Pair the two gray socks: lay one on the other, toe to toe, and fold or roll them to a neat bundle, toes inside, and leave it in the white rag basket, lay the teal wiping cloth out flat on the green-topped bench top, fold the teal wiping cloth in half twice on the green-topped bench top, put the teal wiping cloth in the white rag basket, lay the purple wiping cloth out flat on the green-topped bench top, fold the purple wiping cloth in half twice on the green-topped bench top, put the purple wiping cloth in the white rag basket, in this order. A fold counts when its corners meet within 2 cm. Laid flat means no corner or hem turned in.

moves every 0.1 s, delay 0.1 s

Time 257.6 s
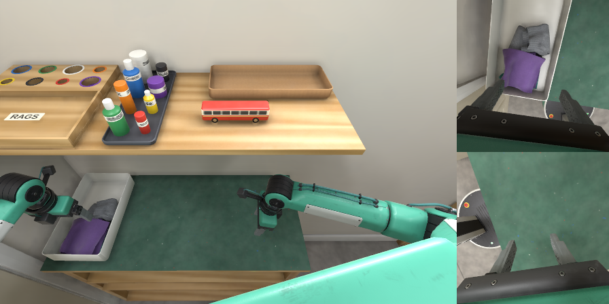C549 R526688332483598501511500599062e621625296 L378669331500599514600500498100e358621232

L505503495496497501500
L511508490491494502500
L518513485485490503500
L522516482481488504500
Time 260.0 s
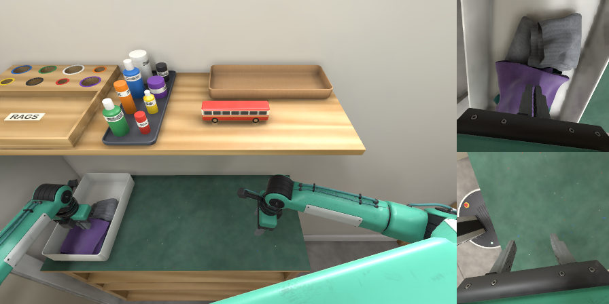C549 R526688331483598501511500599062e621625296 L370703338500600500600500498004e368629246

L494514500
L492507501
L491502501
L490500502
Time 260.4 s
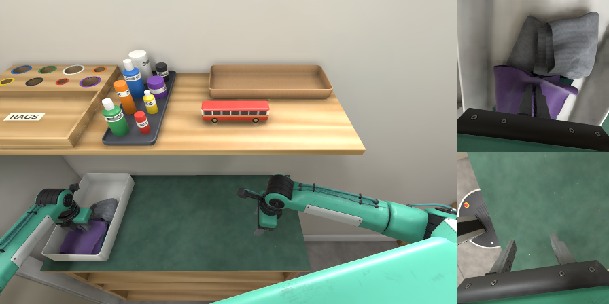C549 R526688331483598501511500599062e621625296 L367708339500600500600500498004e370630248

L490499502
L492499501
L494498501
L496497500
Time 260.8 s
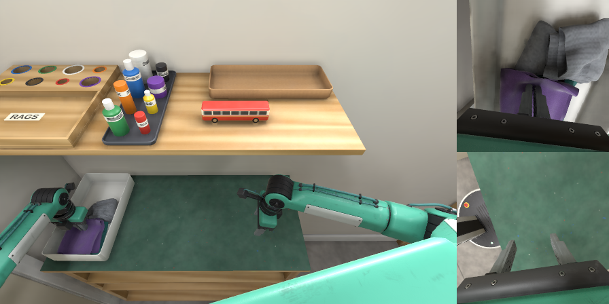C549 R526688331483598501511500599062e621625296 L363709340500600500600500499004e369629249

L499490499
L501481498
L502469496
L505459494500500500522
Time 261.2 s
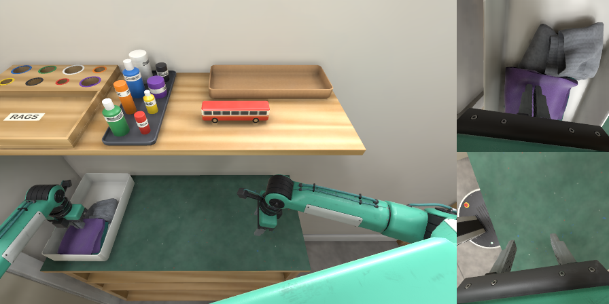C549 R526688331483598501511500599062e621624296 L363703340500600500600500499004e368628248

L512457488499499500500
L519460482498498500540
L528468478496495501532
L535476475493492503540
